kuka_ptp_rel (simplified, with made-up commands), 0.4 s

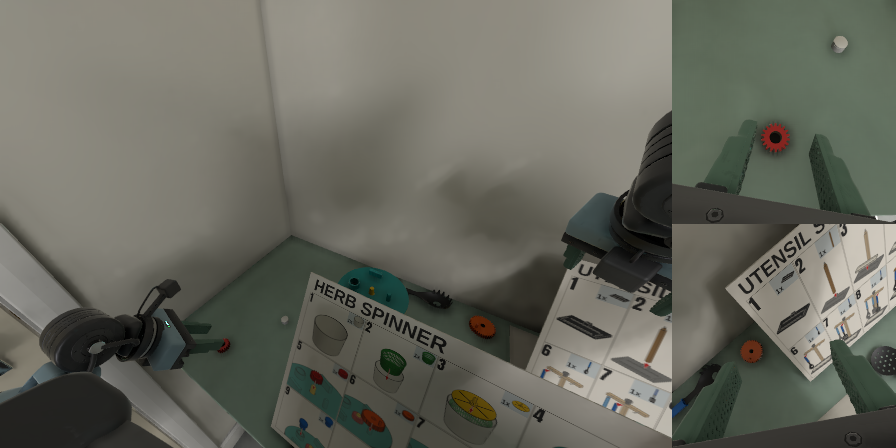R joints 140 39 -91 114 -101 107 109, 514 -220 323, 44 -35 -83, -63 -78 -1, 74. L joints 7 21 35 140 -129 93 -18, 358 385 66, 58 -20 -79, -32 -95 1, 44. Torso joints 403. Base. Head 21 34. Camera 198 32 546, 77 30 -56, 36 -93 0

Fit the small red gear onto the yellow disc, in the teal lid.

L: PTP_REL {A1 -0.32, A2 -1.13, A3 -3.14, A4 -3.08, A5 -3.23, A6 -3.63, A7 -2.12}
